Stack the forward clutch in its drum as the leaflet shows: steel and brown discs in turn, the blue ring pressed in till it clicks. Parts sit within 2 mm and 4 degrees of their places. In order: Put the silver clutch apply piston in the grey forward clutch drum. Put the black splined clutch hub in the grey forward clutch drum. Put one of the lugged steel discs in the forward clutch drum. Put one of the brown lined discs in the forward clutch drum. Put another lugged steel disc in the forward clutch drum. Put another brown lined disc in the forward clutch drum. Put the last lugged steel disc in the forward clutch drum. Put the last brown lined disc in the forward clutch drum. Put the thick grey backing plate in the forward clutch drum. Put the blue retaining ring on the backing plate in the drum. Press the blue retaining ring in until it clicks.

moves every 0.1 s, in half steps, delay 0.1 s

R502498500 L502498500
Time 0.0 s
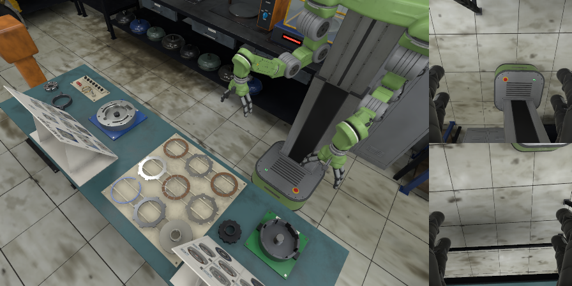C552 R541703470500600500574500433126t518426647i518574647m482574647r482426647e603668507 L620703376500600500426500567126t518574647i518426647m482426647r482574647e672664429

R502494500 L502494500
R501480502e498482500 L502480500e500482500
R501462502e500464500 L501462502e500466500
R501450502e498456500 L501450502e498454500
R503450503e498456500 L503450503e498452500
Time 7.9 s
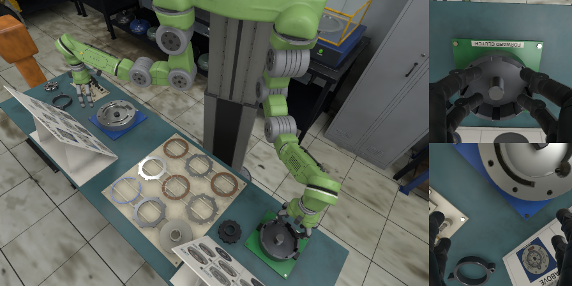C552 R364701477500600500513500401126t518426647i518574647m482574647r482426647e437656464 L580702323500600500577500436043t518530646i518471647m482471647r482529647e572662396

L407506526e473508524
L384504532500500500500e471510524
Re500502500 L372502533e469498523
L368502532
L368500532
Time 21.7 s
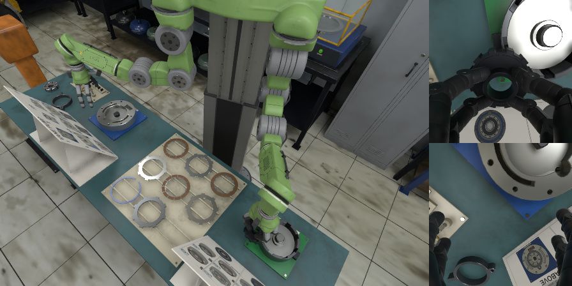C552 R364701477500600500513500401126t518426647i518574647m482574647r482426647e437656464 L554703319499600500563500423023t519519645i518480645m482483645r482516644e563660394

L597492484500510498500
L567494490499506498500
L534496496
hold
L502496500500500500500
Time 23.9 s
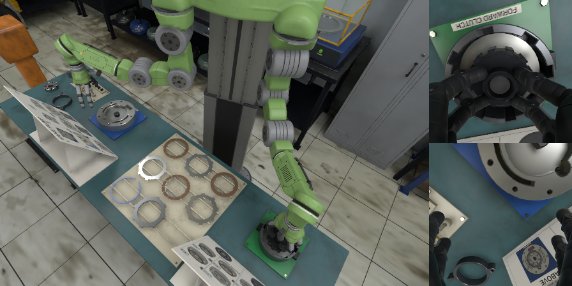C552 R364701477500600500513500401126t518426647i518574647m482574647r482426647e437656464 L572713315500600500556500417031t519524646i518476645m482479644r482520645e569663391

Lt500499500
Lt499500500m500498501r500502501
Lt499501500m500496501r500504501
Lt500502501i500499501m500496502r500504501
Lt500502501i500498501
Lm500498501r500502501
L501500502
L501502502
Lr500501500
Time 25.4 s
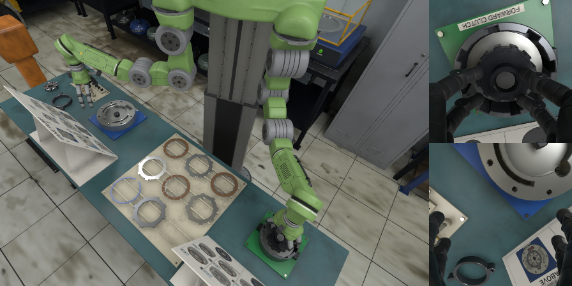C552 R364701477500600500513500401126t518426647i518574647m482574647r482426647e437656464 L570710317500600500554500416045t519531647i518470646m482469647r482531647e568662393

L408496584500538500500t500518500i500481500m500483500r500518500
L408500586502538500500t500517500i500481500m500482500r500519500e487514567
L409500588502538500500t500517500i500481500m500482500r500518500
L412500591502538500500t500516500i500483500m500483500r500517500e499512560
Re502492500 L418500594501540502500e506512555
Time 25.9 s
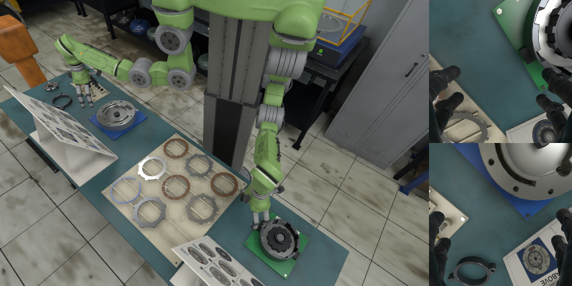C552 R363701477500600500513500401126t518426647i518574647m482574647r482426647e437657464 L546708339501600499523499403101t519559647i518442647m482442647r482558647e565663412

L421502597503540503500
L422502602504538501500
L422506604502538500500
L424510602501538502500
L425514600503538503500
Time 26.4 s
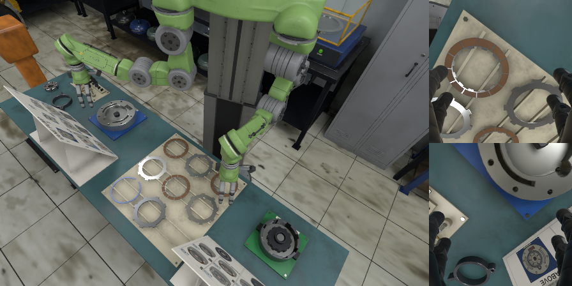C552 R363701477500600500513500401126t518426647i518574647m482574647r482426647e437656464 L524708366501600499487499401123t519570647i518431647m482431647r482569647e569665425

L427516599504538501500
L431518592502536500500
L446516575501528502500e498506493
L462512552503518503500e495502495
L481506526503510503500
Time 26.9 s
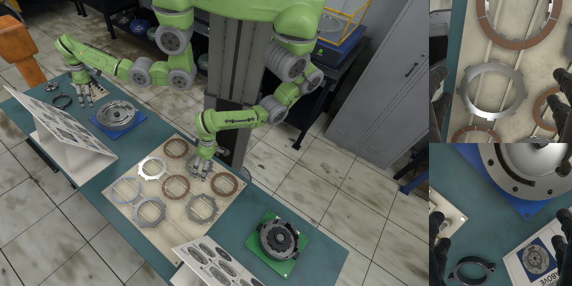C552 R364701477500600500513500401126t518426647i518574647m482574647r482426647e438656464 L505712390501600498456499410123t519570647i518431647m482431647r482569647e571667426

L496502507
hold
L502500500
L500502502500500500500
L488520507
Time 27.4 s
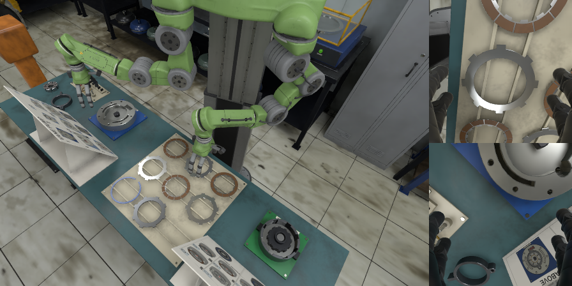C552 R364701477500600500513500401126t518426647i518574647m482574647r482426647e438656464 L503713394500600500452500412123t519570647i518431647m482431647r482569647e571668426

L478538513
L480542513
L487538509
L495532505
L502526500
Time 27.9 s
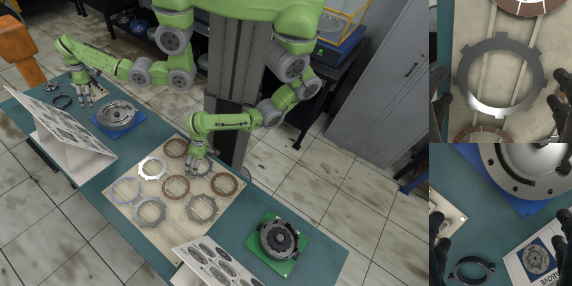C552 R363701477500600500513500401126t518426647i518574647m482574647r482426647e438656464 L498722396501600500452500412123t519570647i518431647m482431647r482569647e568672425

L502516500
L502504500
hold
Lt500497500i500503500m500502500r500498500
Lt500494500i500505500m500508500r500492500
Lm500510500r500496500
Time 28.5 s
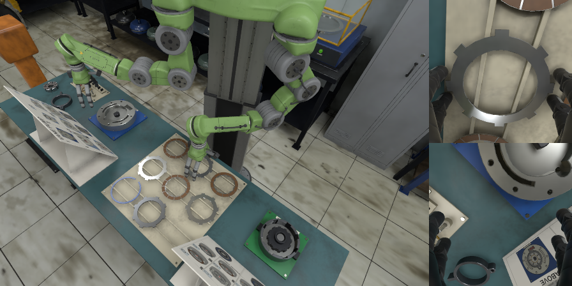C552 R364701477500600500513500401126t518426647i518574647m482574647r482426647e438656464 L498725396500600500452500412122t519569647i518431647m482430647r482569647e569674425

L504504501i500505500m500505500r500495500
Lt500498500i500505500m500505500r500495500
Li500501500
Lt500497500
Lt500500501i500503501r500498501
Lt500496501i500510502m500510502r500492502
Lt500493502i500516503m500516503r500486503
Lt500490502i500519503m500518503r500482503
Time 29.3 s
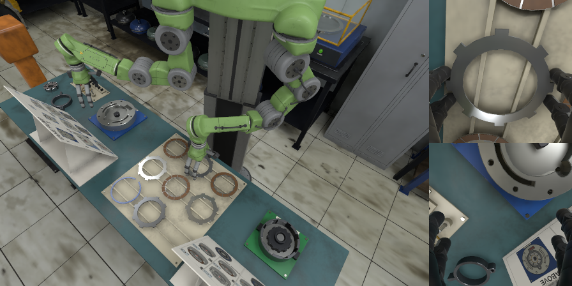C552 R364701477500600500513500401126t518426647i518574647m482574647r482426647e438656464 L498725396500600500452500412113t519564647i518435646m482436646r482563646e569674425

Lr500483502
hold
hold
L508478494
L519450482
L539432452500504500500
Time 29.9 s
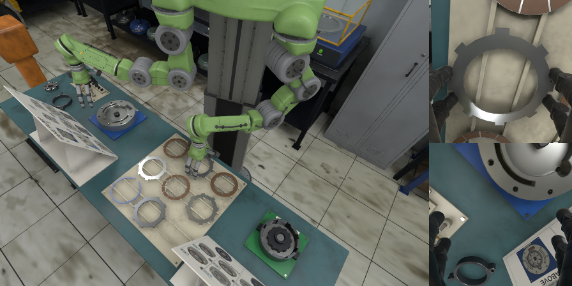C552 R363701477500600500513500401126t518426647i518574647m482574647r482426647e438656464 L499722395500600500452500412110t519564647i518437647m482439647r482562647e569673425

L565434426500506500500
L577444408500506500500
L584456400499506498500e494480500
L587474396499506498500e486492490
L590486393499506498500e482496481
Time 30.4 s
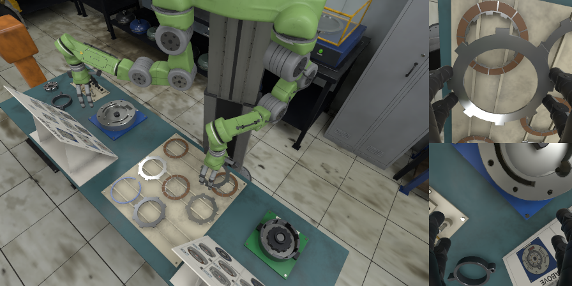C552 R364701477500600500512500401126t518426647i518574647m482574647r482426647e438656464 L517708373499600500447500415110t519564647i518437647m482439647r482562647e570665426

L590494391499508498500e479498468
L590498393498508500500
L593498394498506500500
L597496397497506497500
L600496402497508497500
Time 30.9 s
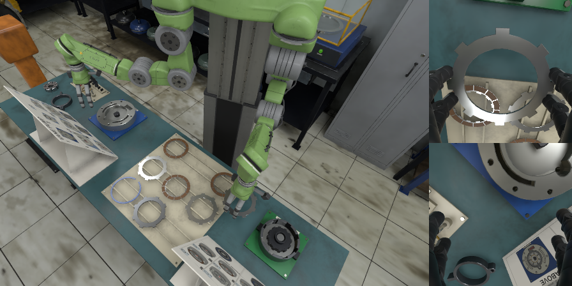C552 R363701477500600500513500401126t518426647i518574647m482574647r482426647e438656464 L540707345499600501442501419110t519564647i518437647m482439647r482562647e565664416

L603498407496508499500
L605498412498506500500
L604496415498506500500
L585496435
L561496456497504497500
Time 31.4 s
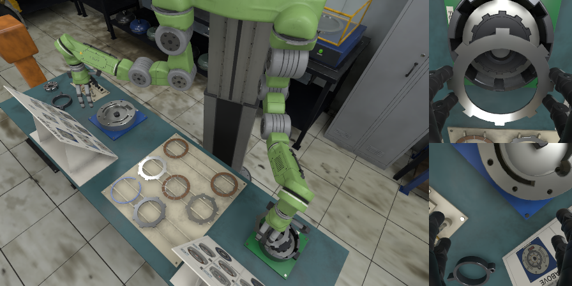C552 R363701477500600500513500401126t518426647i518574647m482574647r482426647e437656464 L566707320499600501437501422110t519564647i518437647m482439647r482562647e567660397

L533496477
hold
L503498503498500500500
L501498502
L502500500
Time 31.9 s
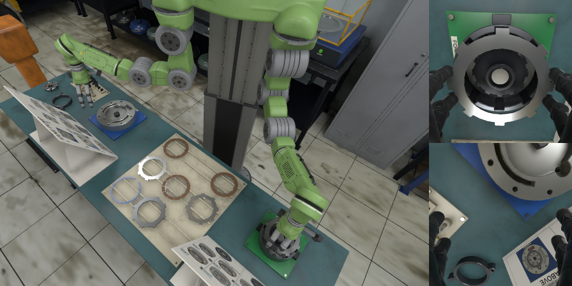C552 R364701477500600500513500401126t518426647i518574647m482574647r482426647e438656464 L572707316500600500436500423110t519564647i518437647m482439647r482562647e569659391

L502512500
L501524502
L501526504
L503522505t499493501i500511502m500511502r500487502
Lt500498501i500504501m500504501r500496501
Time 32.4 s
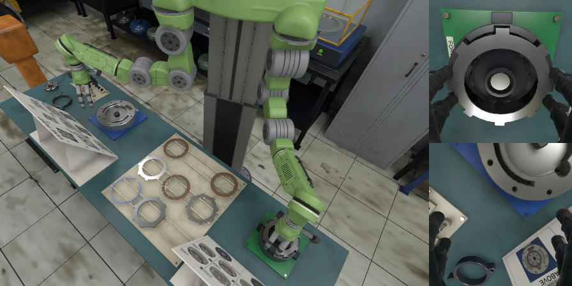C552 R364701477500600500513500401126t518426647i518574647m482574647r482426647e437656464 L572712316500600500436500423110t519564647i518437647m482439647r482562647e569661392

L502502500t500501500i500499500m500499500r500501500
Lt500501500i500499500m500499500r500501500
Lt500502500i500498500m500498500r500502500
Lt500503500i500498500m500498500r500502500
Lt500504500i500496500m500497500r500504500
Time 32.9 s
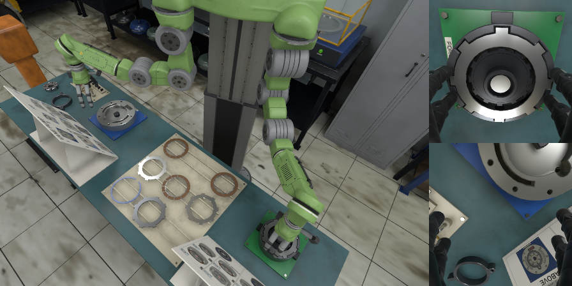C552 R364701477500600500513500401126t518426647i518574647m482574647r482426647e437656464 L572712316500600500436500423115t519566647i518435647m482436647r482565647e569662392

L501500502t500504500i500498500
hold
hold
Lt500499500
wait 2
L488484513i500499500m500497500r500501500
Re500502500 L470470529500498500500e489484526
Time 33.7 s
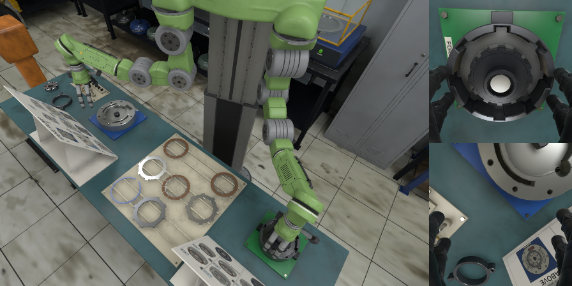C552 R364701477500600500513500401126t518426647i518574647m482574647r482426647e437656464 L572712316500600500436500423121t519570647i518432647m482433646r482568647e569662392

L438476554t500500499
L410490576500496500500i500499500
L400500590
L403502595501496502500
L413508604
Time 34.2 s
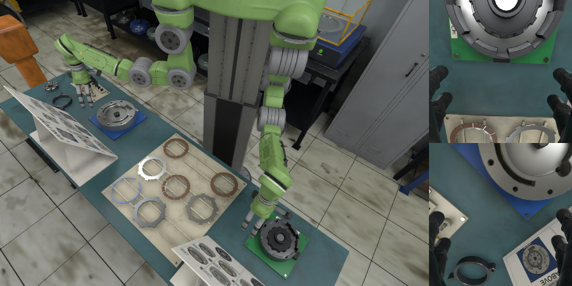C552 R363701477500600500512500401126t518426647i518574647m482574647r482426647e437656464 L551708334501600499438500422123t519570646i518430647m482430646r482569646e565662407

L426514611502496500500
L437518616502496500500
L445520616
L459516595503498503500
L472512567
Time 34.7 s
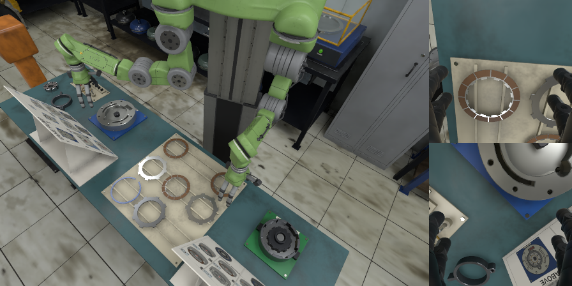C552 R364701477500600500513500401126t518426647i518574647m482574647r482426647e437656464 L533712364501600498440499420123t519570646i518430647m482430646r482569646e570666428

L485508533
hold
L500502500
L502500500
L500502502
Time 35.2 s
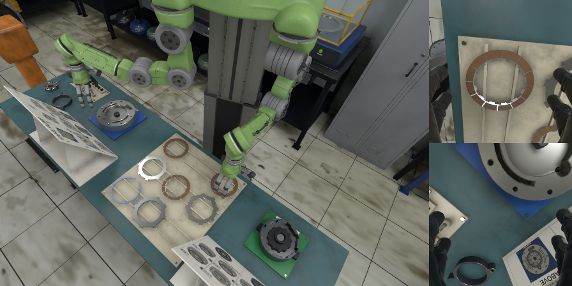C552 R364701477500600500513500401126t518426647i518574647m482574647r482426647e437656464 L530713370500600500441500419123t519570646i518430647m482430646r482569646e573667432

L489520510
L479538517500498500500
L481542516
L489538510
L495534505
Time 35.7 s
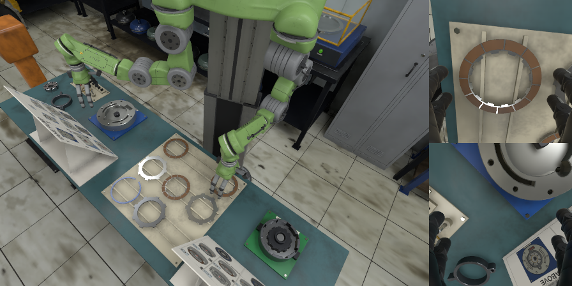C552 R364701477500600500513500401126t518426647i518574647m482574647r482426647e437656464 L526721373501600500442500419123t519570646i518430647m482430646r482569646e574671432

L501528502
L502516500
hold
Lt499500500
Lt499497500i500503500m500504500r500497500
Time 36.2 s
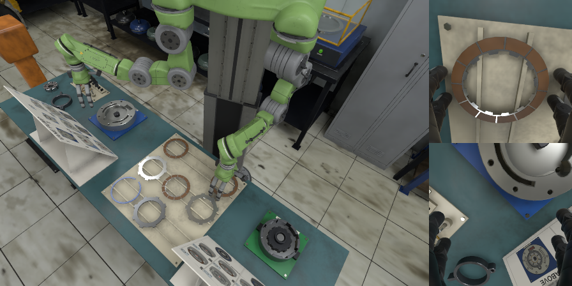C552 R364701477500600500513500401126t518426647i518574647m482574647r482426647e437656464 L525725374500600500442500419123t519569646i518430646m482430646r482569646e574673432

Lt500491500i500509500m500509500r500491500
Lt500494501i500503501m500503501r500497501
Lt500495501i500508502m500509502r500492502
Lt500492502i500514503m500514503r500487503
L504504501t500491502i500516503m500516503r500484503
Lm500514502r500486502
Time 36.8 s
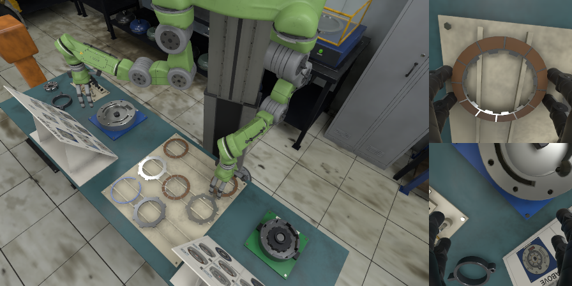C552 R364701477500600500513500401126t518426647i518574647m482574647r482426647e437656464 L525725373500600500442500419108t518561647i518437648m482438647r482562648e574673432

Lt500492501i500513502
hold
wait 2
L508480494
L513454483
L527436451
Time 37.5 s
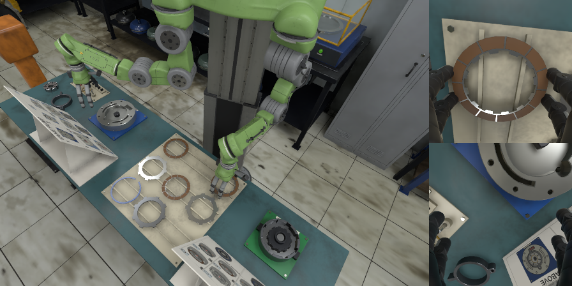C552 R364701477500600500513500401126t518426647i518574647m482574647r482426647e437656464 L526722373500600500442500419107t519561648i518438648m482439648r482561648e574672432

L545436423
L556442403
L562452394
L569472392
L577488394
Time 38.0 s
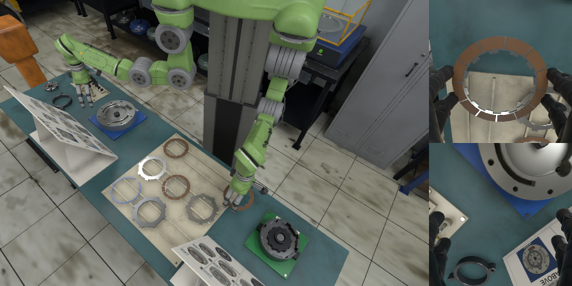C552 R363701477500600500513500401126t518426647i518574647m482574647r482426647e437656464 L539707349499600501442500419107t519561648i518438648m482439648r482561648e566664421

L588494401
L596498409
L599498414
L597498422
L580498440
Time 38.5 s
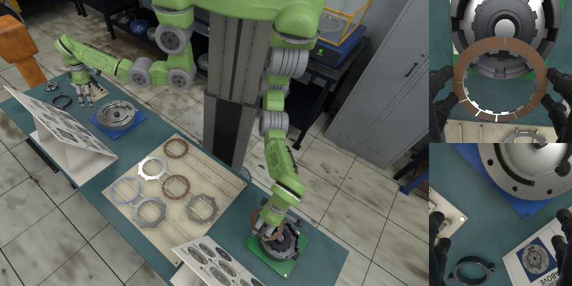C552 R363701477500600500513500401126t518426647i518574647m482574647r482426647e437656464 L562707324499600501442501419107t519561648i518438648m482439648r482561648e566660400

L554498458
L528498478
hold
hold
hold
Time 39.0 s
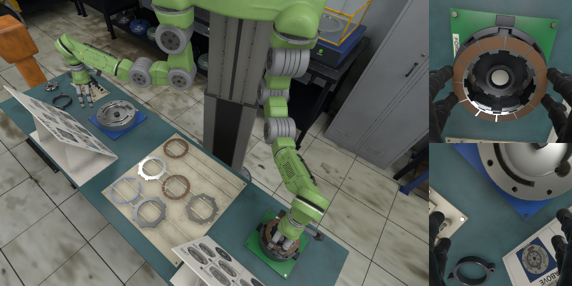C552 R364701477500600500513500401126t518426647i518574647m482574647r482426647e437656464 L572707316500600500442500419107t519561648i518438648m482439648r482561648e569659391

hold
hold
hold
L502502500
hold
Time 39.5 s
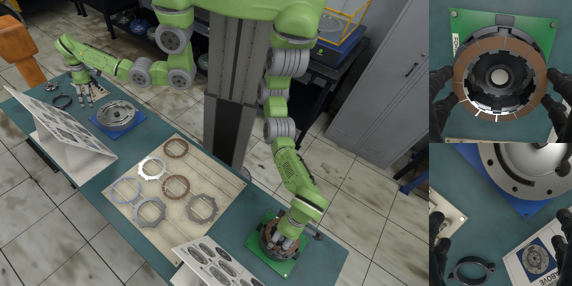C552 R364701477500600500513500401126t518426647i518574647m482574647r482426647e437656464 L572707316500600500442500419107t519561648i518438648m482439648r482561648e569659391

hold
hold
L502510500
L502524500
L501526502
L501520502t500494501i500510501m500509501r500492501
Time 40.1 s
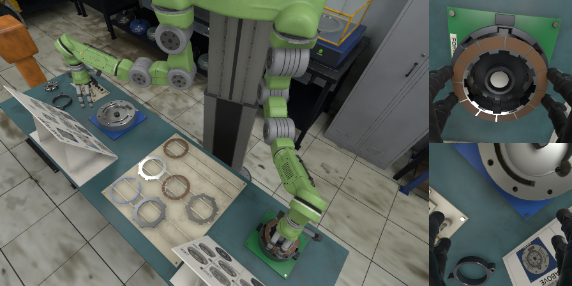C552 R364701477500600500513500401126t518426647i518574647m482574647r482426647e437656464 L572710316500600500442500419107t519561648i518438648m482439648r482561648e569660391

L501512502t500498500i500503500m500503500r500497500
Lt500501500i500499500m500499500r500501500
Lt500501500i500499500m500499500r500501500
Lt500502501i500498501m500498501r500502501
Lt500502501i500498501m500498501r500502501
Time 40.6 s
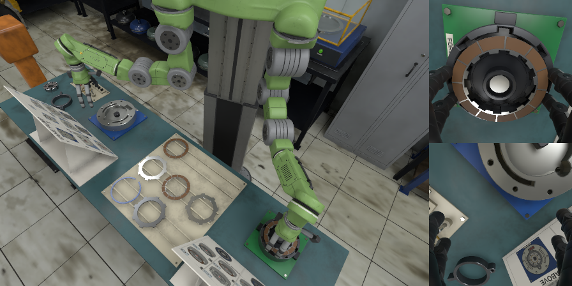C552 R363701477500600500513500401126t518426647i518574647m482574647r482426647e437656464 L572712316500600500442500419110t519563647i518436647m482437647r482562648e569662392

Lt500503500i500497501m500497501r500503501
Li500498500m500497500r500503500
Lt500502499
Li500499500
hold
Li500499500
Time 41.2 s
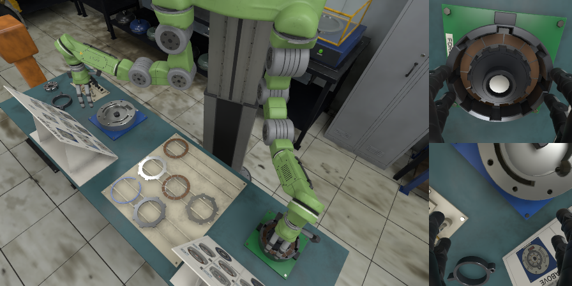C552 R363701477500600500513500401126t518426647i518574647m482574647r482426647e437656464 L572712316500600500442500419117t519566647i518433648m482434648r482566648e569662392

hold
L501498502500498500500t500503500i500497499m500497499r500503499
L487486511i500495499m500495499r500505499
L467472523500498500500i500495499m500496499
L435478543500494500500i500499499m500499499r500501499
L403490562500492502500i500502500
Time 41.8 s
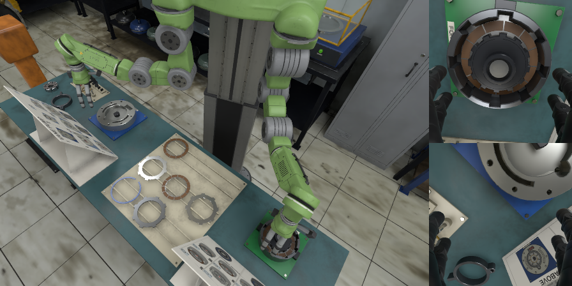C552 R364701477500600500513500401126t518426647i518574647m482574647r482426647e437656464 L567709319500600500443500418125t519569647i518428647m482430647r482571647e568661394

L391498571500490500500
L389500570502490500500
L387500570501490502500
L387500570501490502500t500500499
L389500570501492502500
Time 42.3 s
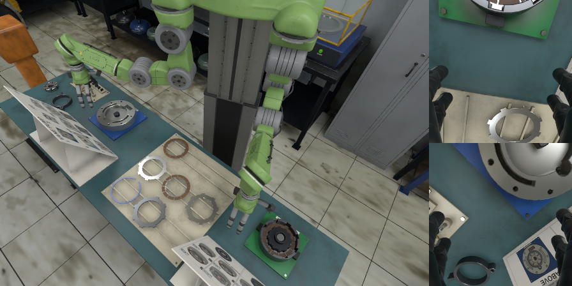C552 R363701477500600500513500401126t518426647i518574647m482574647r482426647e437656464 L537708338501600499451499413123t519569647i518430647m482431646r482569647e562664407

L389500570501492502500
L388500572501490502500
L386498574501490502500
L386498572501490502500
L389500570501490502500
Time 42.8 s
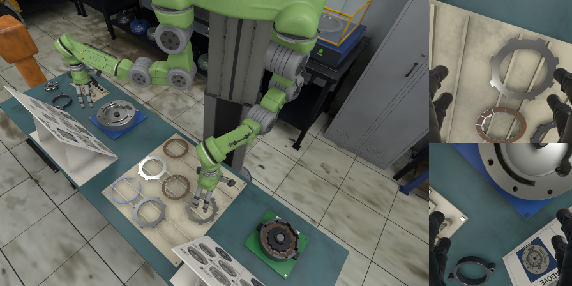C552 R363701477500600500513500401126t518426647i518574647m482574647r482426647e437656464 L506708357501600499458499409123t519569646i518430647m482430646r482569647e557667412

L389500570501490502500
L386502572501490502500
L386506572501490502500
L388510572501492502500
L391514571501492502500
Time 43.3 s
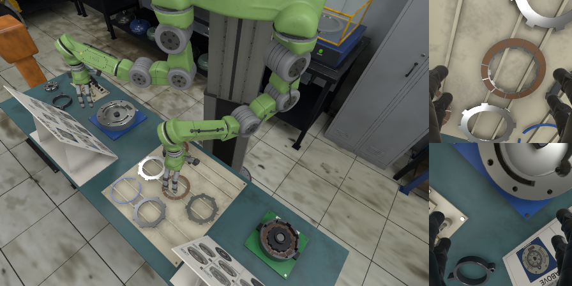C552 R363701477500600500513500401126t518426647i518574647m482574647r482426647e438656464 L475710376502600499467500406123t519569646i518430647m482430646r482569647e542668410

L394514566501492504500
L418512553501492504500
L445508537
L472504520
hold
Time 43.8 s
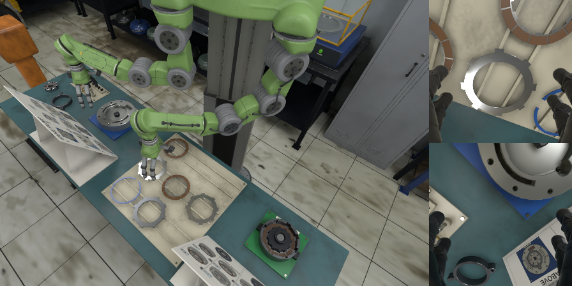C552 R363701477500600500513500401126t518426647i518574647m482574647r482426647e438656464 L453713390501600500473500404123t519569646i518430647m482430646r482569647e526668411

L502498500500498502500
hold
hold
hold
hold
hold
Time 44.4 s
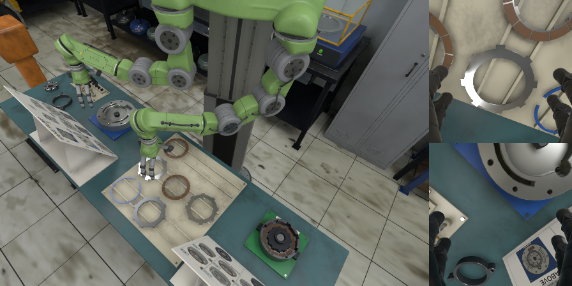C552 R363701477500600500513500401126t518426647i518574647m482574647r482426647e438656464 L453713390500600500473500404123t519569646i518430647m482430646r482569647e525668412

L504496501
hold
hold
hold
L488520507
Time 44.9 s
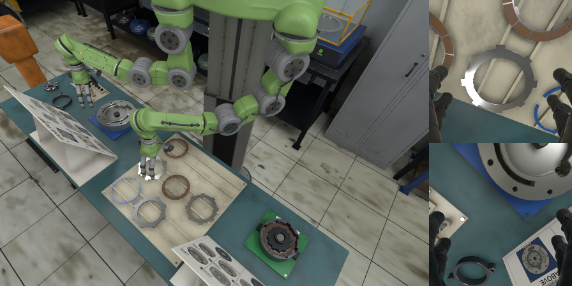C552 R364701477500600500513500401126t518426647i518574647m482574647r482426647e438656464 L453713390500600500473500404123t519569646i518430647m482430646r482569647e525668412

L475540510500502500500
L477544509
L486538507
L495532505
L501526502
